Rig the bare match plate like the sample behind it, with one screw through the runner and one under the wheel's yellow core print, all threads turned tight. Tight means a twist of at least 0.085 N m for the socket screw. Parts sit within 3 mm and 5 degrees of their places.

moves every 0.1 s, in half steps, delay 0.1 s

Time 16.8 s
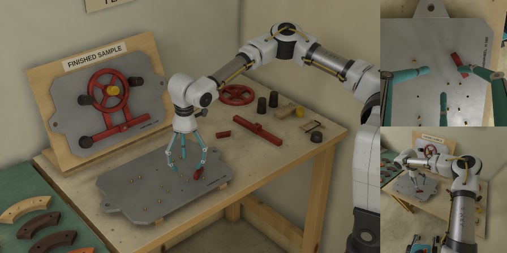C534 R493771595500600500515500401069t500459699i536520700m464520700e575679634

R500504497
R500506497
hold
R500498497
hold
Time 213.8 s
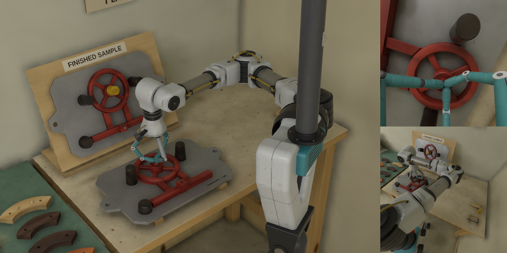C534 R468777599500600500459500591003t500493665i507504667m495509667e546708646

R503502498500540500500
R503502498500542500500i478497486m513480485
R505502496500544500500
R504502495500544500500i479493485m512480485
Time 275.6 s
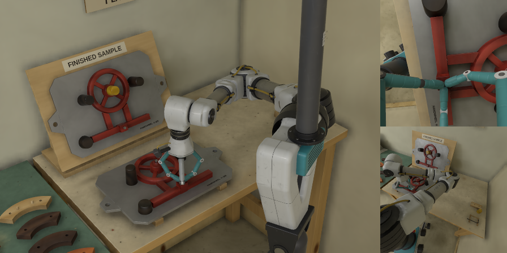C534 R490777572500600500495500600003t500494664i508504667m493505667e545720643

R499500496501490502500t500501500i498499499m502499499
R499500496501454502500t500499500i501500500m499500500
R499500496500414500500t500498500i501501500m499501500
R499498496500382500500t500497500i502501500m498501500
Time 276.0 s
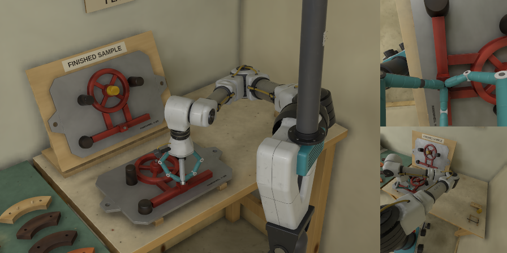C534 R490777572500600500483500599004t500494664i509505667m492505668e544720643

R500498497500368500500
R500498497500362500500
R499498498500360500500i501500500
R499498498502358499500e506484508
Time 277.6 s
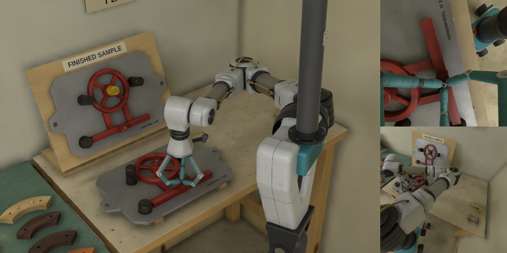C534 R490777572500600500508500400009t500491665i511506668m490506668e544713644

R500500497502358499500
R500500497502358499500
R502498496500358500500e506486505
R502498496500358500500
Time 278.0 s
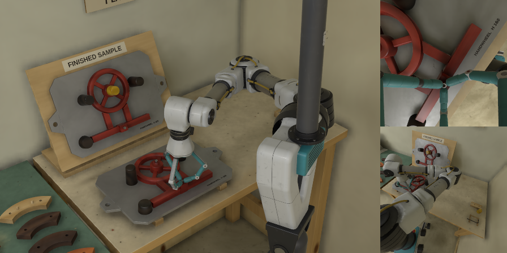C534 R490777572500600500576500435008t500491664i511506667m490506667e544711644

R500498497500366500500m499501500
R500498497500402500500
hold
R500498497501476502500
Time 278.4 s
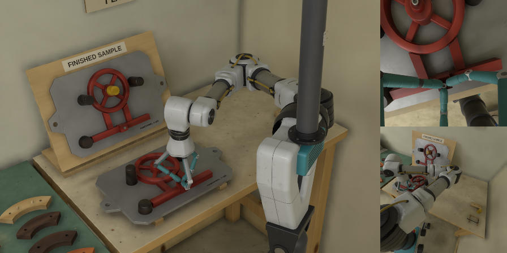C534 R490777571500600500600500498009t500491664i511506667m490507667e544710645

hold
hold
Rt500500501
Rt500499503i497499500m502498500
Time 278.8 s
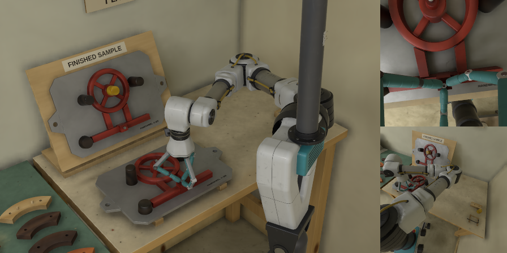C534 R490777572500600500600500502009t500491665i511506667m490507667e544710645

R503498498t500497503i495498500m504497500
R503498498500504500500t500497502
R503498498500522500500t500499501i499500500m501500500
R500498497500544500500t500506497i493496495m506497495
R500498497500560500500t500512493i487493491m513493491
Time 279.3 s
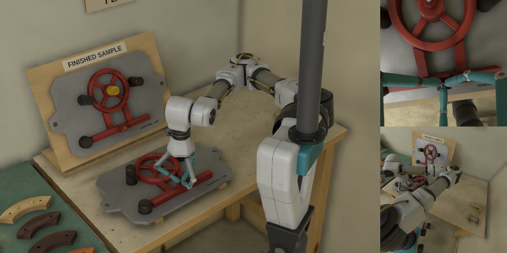C534 R490777572500600500600500492006t500490667i508505668m492505667e544710645

R500498497500568500500t500513491i485491489m515491489
R500500497500572500500t500507497i488493492m512493493
R500500497500572500500i487494492
R500500497500572500500t500506498e505500504
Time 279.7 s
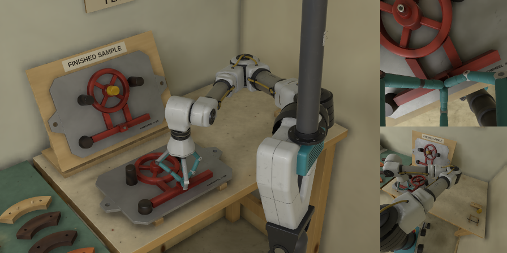C534 R490777572500600500590500455003t500493664i508504667m493505667e544711645

R500500497500572500500t500507497i485493490m514491491
R500500497500572500500t500509495i483492488m516490489
R500500497500572500500t500510495i481491487m517489488
R500500497500572500500
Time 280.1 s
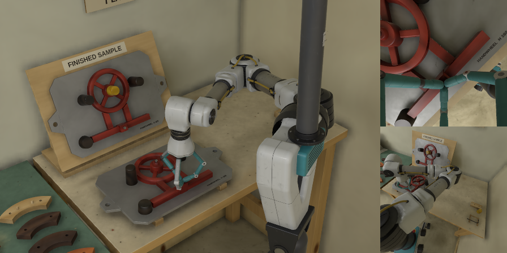C534 R490777572500600500565501424003t500493664i508504667m493505667e544711645

R502500499500572500500
R502500499500572500500i481492487
R502500499500572500500
R502500499500574500500
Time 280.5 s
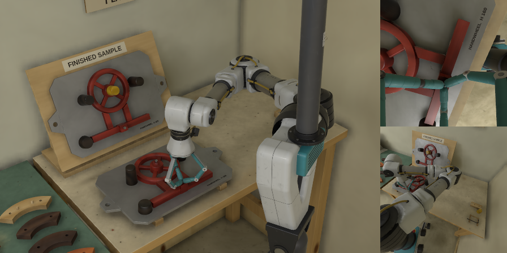C534 R490777572500600500535500407003t500493664i508504667m493505667e544712645

R500500497500574500500t500509495m518490487
R500500497500572500500
R500500497500572500500
R500500497500572500500
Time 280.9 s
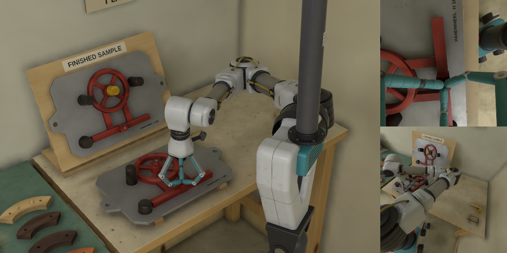C534 R490777572500600500491500400003t500493664i507504667m493505667e544714644

R500500497500572500500
R502500499500572500500t500509496i480492486
R502500499498572501500
R502500499500572500500e511504505
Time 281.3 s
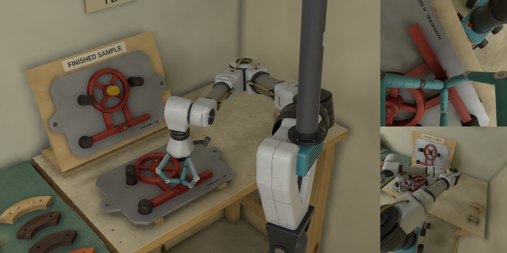C534 R490777572500600500457500410003t500494664i508504667m493505667e544715644

R503500498500572500500
R502500496500572500500
R502500496500572500500
R500500497500572500500t500508497i479494485m518489486
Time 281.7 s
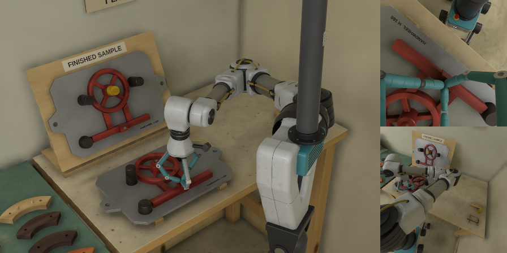C534 R490777572500600500426500433003t500494664i508504667m493506667e544715644

R502500496500572500500
R502500496501572502500
R502500496501572502500
R502500496501572502500e505500504
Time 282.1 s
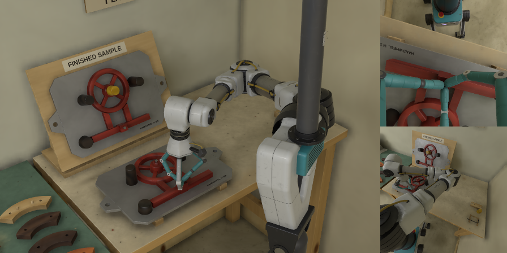C534 R490777572500600500405500467003t500494664i508504667m493506667e544717644

R500500497498572501500
R500500497498572501500t500507498i478494485
R500500497500574500500
R502500496500574500500
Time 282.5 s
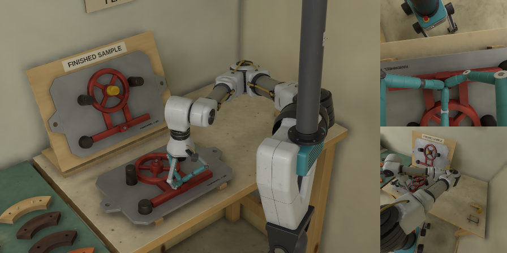C534 R490777572500600500400500507003t500494664i508504667m494506667e545717644

R500500497500574500500t500506498i478496485m518487485
R500500497500572500500
R500500497500570500500
R502500496500558500500
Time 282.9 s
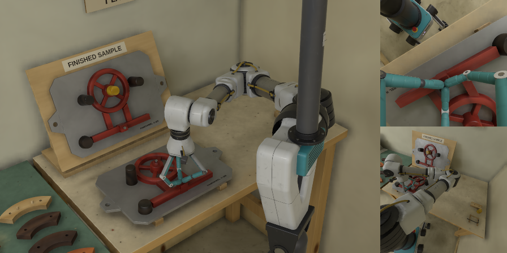C534 R490777572500600500413500549003t500494665i508504667m494507667e544718644

R502500496501544502500
R500500497501532502500
R500500497501526502500i477496484m516485485
R500500497500524500500
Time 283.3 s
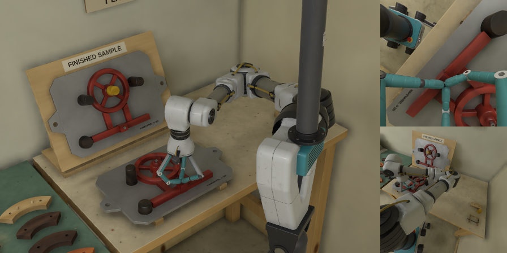C534 R490777572500600500426500567004t500494665i508504667m495508667e545719643

R500500497500524500500
R500500497500524500500
R502500496500524500500
R502500496500524500500
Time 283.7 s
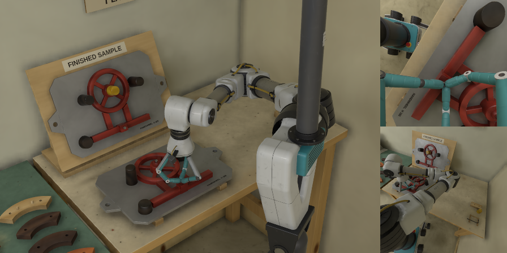C534 R490777572500600500434500575004t500493665i507506667m496508666e545719643

R502500496500524500500t500507499i477495484m514483485
R502500496501524502500
R502500496501526502500
R501502494500538500500t500508497i480493485m513484486
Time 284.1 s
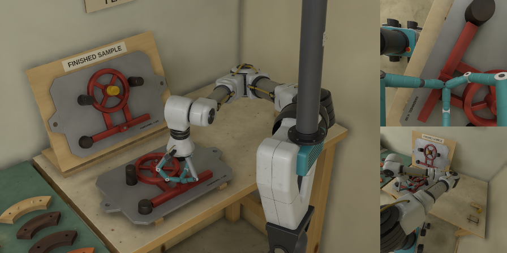C534 R490776572500600500445500584004t500493666i505508666m496508666e545719643

R501502494500552500500
R501502494500564500500
R503502493500566500500m512483487
R504502495500550500500i486487489
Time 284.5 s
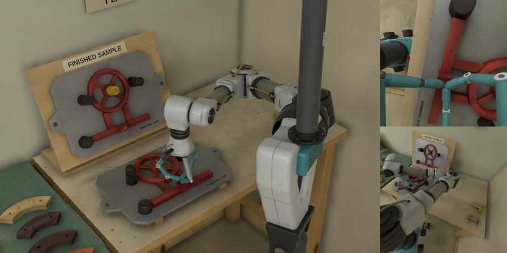C534 R490776572500600500471500596003t500493665i505507666m496508666e545721643

Rt500510497i484487489m513482487
hold
Ri483489488m511482487
R503504493
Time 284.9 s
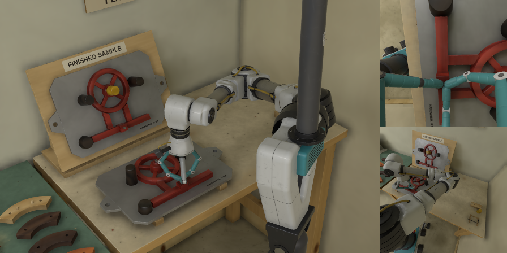C534 R490776572500600499487501599003t500492666i506505666m498507666e545721643

Ri482490487m510481487
Rt500508497i486492491m510489491
R501504492503498500500t500503499i495497497m503495497
R501502492503490500500t500499500i500500501m499500500
R501502492503456500500t500498500i501500500m499500500e498490501
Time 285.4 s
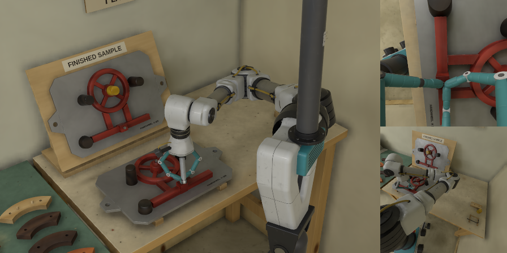C534 R490776572500600500487500599003t500492666i507505666m498508666e545721643

R501502492502416499500t500497500i502501500m498501500
R501500492500384500500t500496501i502501500m498500500
R501500494500370500500m498500500
R501498494500366500500t500500501
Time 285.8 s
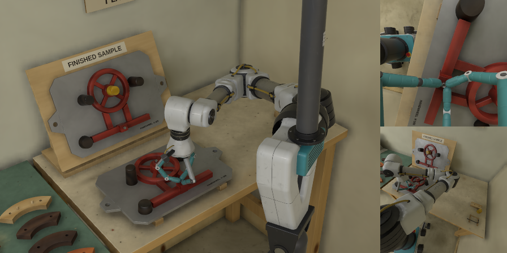C534 R490777571500600500439500579010t500488666i509507667m495510666e544719643

R500498497500364500500t500501500m499499500
R500498497502362499500
R500498497502362499500
R500500497502362499500
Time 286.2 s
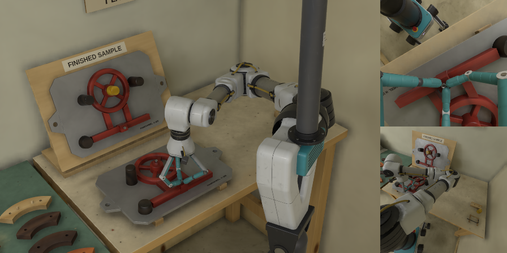C534 R490777571500600500401500516009t500489666i509507667m494509666e544718643

R500500497500370500500m501499500e507484507
R500498497500404500500
hold
Rm501500500
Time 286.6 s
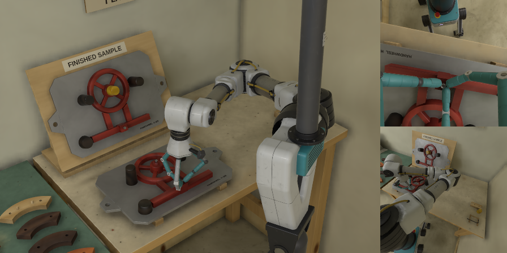C534 R490777571500600500409500460009t500489666i509507667m494509666e544715644

hold
hold
hold
Rt500501501i499498501m499495501
R502498499500502500500t500503501i497497501m501494501
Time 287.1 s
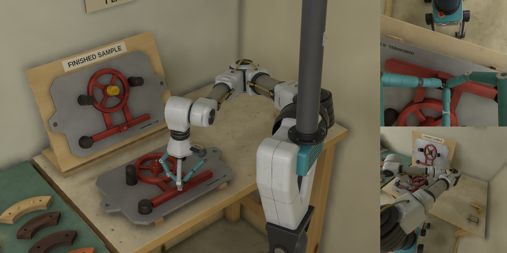C534 R490777571500600500410500457009t500489667i509506667m494509667e544715644

R502500499500512500500t500500501m497496501
R502500499500526500500t500499500i496497500
R502500499500536500500t500505496i494496495m506494495
R500500500500540500500t500512493i488493491m514491491
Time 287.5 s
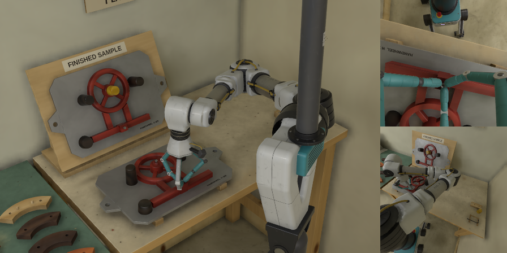C534 R490777571500600500405500469004t500491666i507503667m492506668e544716644

R502500499500542500500t500516490i482490486m519488486
R502500499500544500500t500512493
R502500499500544500500t500511494m519487486
R502500499500544500500i481491487
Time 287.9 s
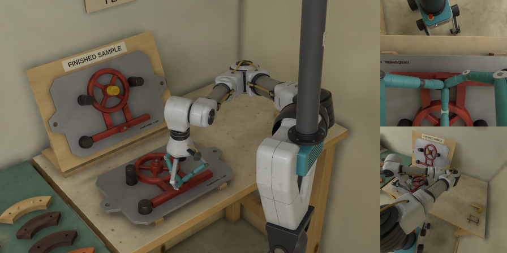C534 R490777572500600500400500492003t500493664i508503667m494507667e544716644

R502500499500542500500
R503500498501542502500i481493488
R503500498501542502500
R503500498500544500500
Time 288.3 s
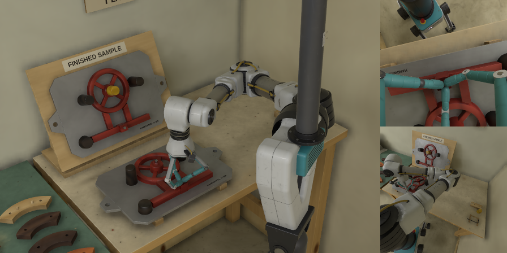C534 R490777572500600501401500516004t500494664i509502667m495508667e544717644

R502500496500544500500t500510495i479494487m517485486
R502500496500544500500
R502500496500544500500
R503500498500542500500i478495486m516483485
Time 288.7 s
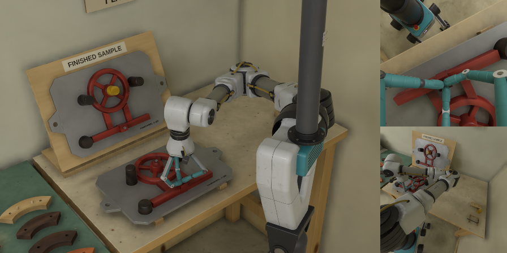C534 R490777572500600500407500536004t500494664i509502667m495508667e544718643

R503500498500534500500
R502500496500526500500
R502500496501520502500t500510496i477496487m515482485
R502500496501516502500
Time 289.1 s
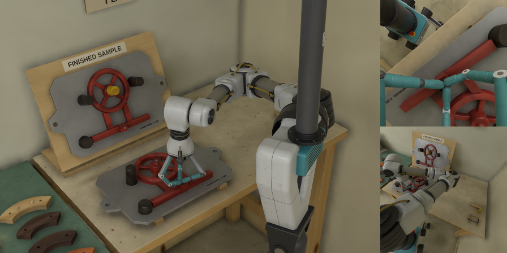C534 R490777572500600500414500551004t500493664i509502667m496509667e544718643

R502500499501514502500
R502502499500514500500t500509496i477496486m515481485
R502502499500514500500
R503502498500516500500
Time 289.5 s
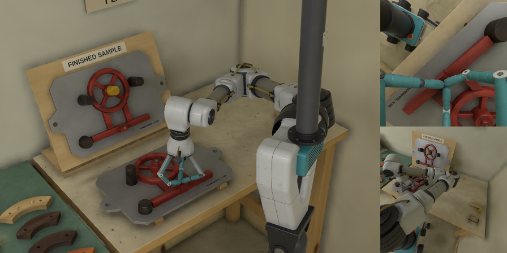C534 R490777572500600500418500557004t500493664i508503667m496509667e544719643

R502502496500516500500i477497486m514480484
R502502496500514500500
R503502498500514500500
R503502498500516500500
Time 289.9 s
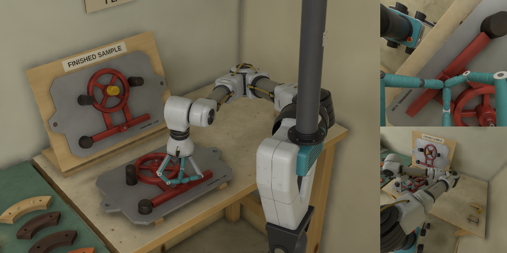C534 R490777572500600500424500565004t500493664i506505667m496509667e544719643

R503502498500524500500
R503502498500532500500m513479483
R502502496501538502500
R502502496501542502500
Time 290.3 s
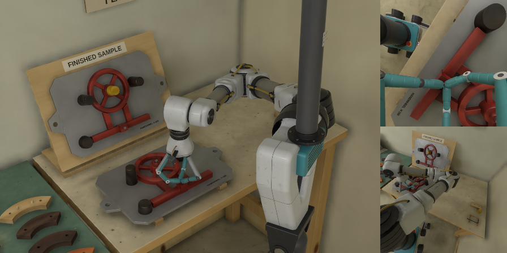C534 R490777572500600500434500575003t500493665i506505667m497509667e544719643

R505500496501542502500
R505500496500542500500e508500504
R505500496500542500500
R505500496500544500500t500509497i481494487m512478484
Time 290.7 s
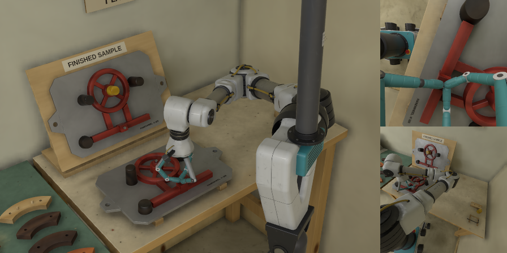C534 R490777572500600500453500588002t500493665i505505667m497508667e544720643

R505500496500544500500t500510496i484488488
R505502496500544500500
R505502494501542502500t500511495m513486487
R505502494501540502500
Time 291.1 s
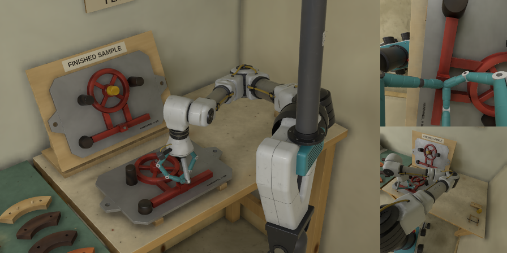C534 R490777572500600500475500597002t500492665i506503666m499507667e545720643

R505502494501530502500
Rt500513494m513486488
hold
Rt500512496i481491487
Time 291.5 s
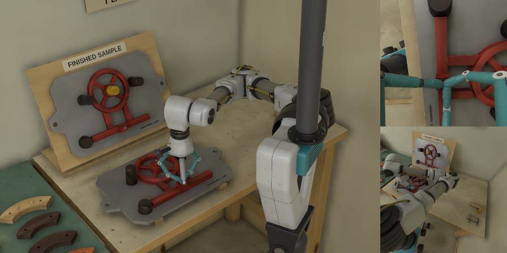C534 R490776572500600500488500599002t500492665i507503666m500507667e545721643

R503502493500500500500
Ri481490486
Rt500508496i485492490m510490491
R504500495500498500500t500503499i494497497m503496497
R504498495500490500500t500499500i500500501m499500500
R504496495500456500500t500498500i501501500
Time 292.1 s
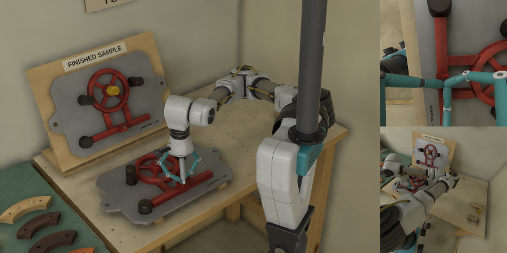C534 R490776572500600500488500599002t500493666i507503667m500508667e545721643

R504498495501416502500t500497500i501501500m498501500
R504498495501386502500t500496500i502502500m497501500
R502498496503370500500t500497501i502502500m492500500
R500500497502366499500t500499501i502502500m492499500
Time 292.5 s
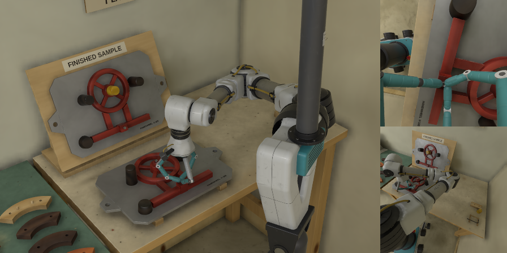C534 R491776572500600500439500579009t500489666i510505667m496510667e545719643

R500500497502362499500i502501500e505484506
R499502496500362500500i501500500
R500502497500362500500t500499500m499499500
R500502497500362500500t500499501m499498500
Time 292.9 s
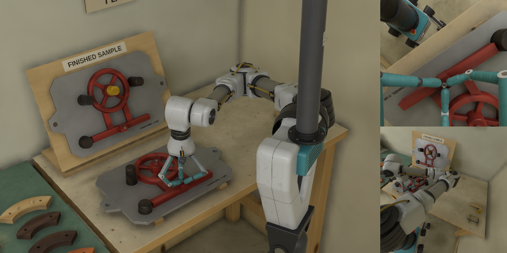C534 R491777571500600500401500516012t500488667i511506667m490509667e545717644

R500500497502368499500
R500498497502404499500
R500498497500444500500t500499501
hold
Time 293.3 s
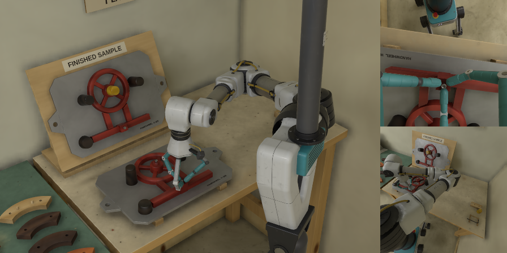C534 R491777571500600500408500462012t500488667i511506667m489507667e544716644

R500500497500492500500
Rt500499501
hold
Rt500502501i498499500m502498500
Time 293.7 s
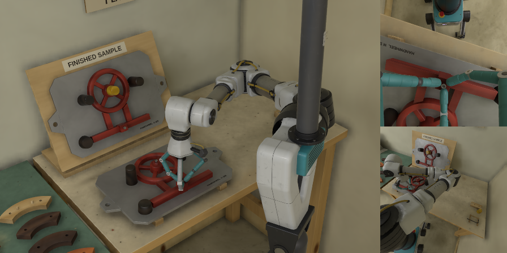C534 R491777571500600500410500456012t500488667i511506667m489507667e544716644

R500500500t500504500i496498500m504497500
R498500501500502500500t500504500i496498500
R497500500500514500500t500505500i496498500m499500500
R499500498500526500500t500502499i497499498m503498498
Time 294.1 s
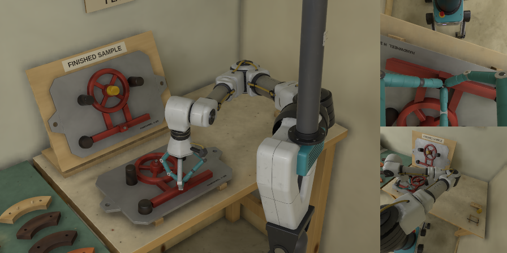C534 R490777572500600500410500457006t500491667i509504668m491505668e545716644

R499500498500536500500t500507495i490495493m510494493
R498500497500542500500t500512491i483492488m517490488
R499500498500544500500t500514490i481491487m518490488
R499500498500544500500t500511494
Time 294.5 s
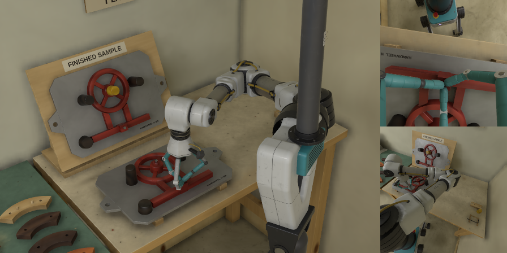C534 R490777572500600500403500477003t500494664i509503667m492505666e545717644

R500500497500544500500i480492487
R499500496500544500500
R499500496500544500500t500510495i479493486e504498502
R499500496500544500500
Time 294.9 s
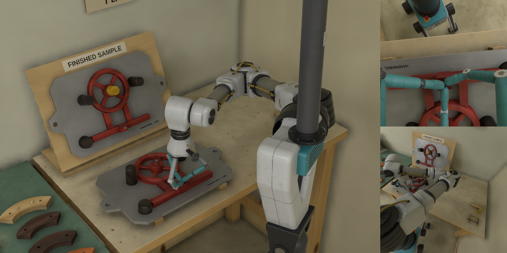C534 R490777572500600500400500501003t500494664i510502667m493506666e545718644

R500500497500544500500
R500500497500542500500i478494486
R500500497500542500500
R500500497500544500500i477496486m515488489
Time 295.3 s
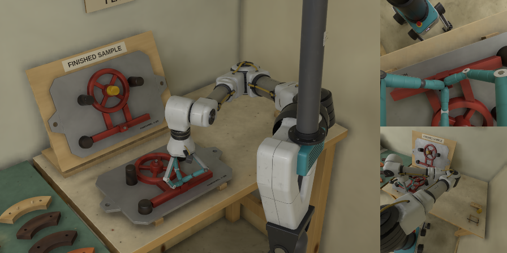C534 R490777572500600500403500524004t500495664i510501667m494506666e545717644

R499500498500544500500
R499500498500542500500
R499500498502534499500t500509496i476497485m515486488
R499500498502526499500
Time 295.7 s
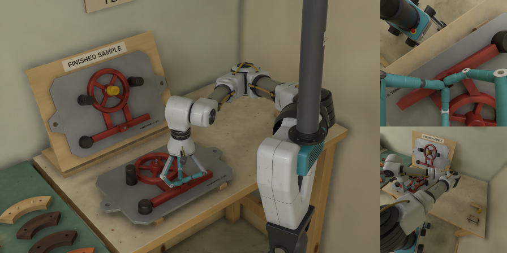C534 R490777572500600500411500546004t500494664i510500667m494507666e545718644

R499500498502520499500i476499485
R499500498500518500500
R499500498500516500500i475500485m514485488
R500498497500498500500
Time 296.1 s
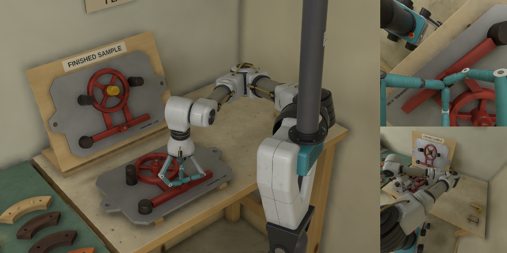C534 R490777572500600500416500554004t500495664i510500667m494508666e545719643

hold
Rt500508497i474501484m514483488
hold
hold
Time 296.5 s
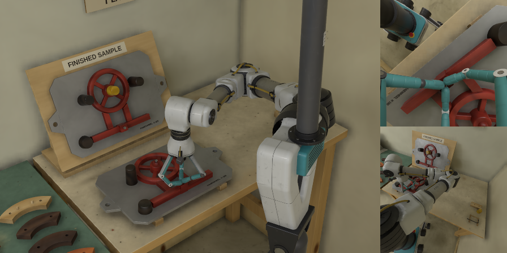C534 R490777572500600500414500551004t500495665i510501667m493508667e545718643

Rt500505498i483497490m510489493
Rt500501499i496500498m503497498
Rt500499500i501500501m500501500
Rt500499500i502501500m499501500
Rt500498500m498501500
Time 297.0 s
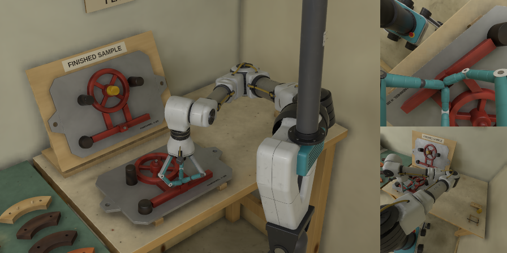C534 R490777572500600500414500551005t500494664i510500667m494508667e545718643

Rt500497500i503502500m497501500
Rt500496500
Rt500497500
Ri501501500
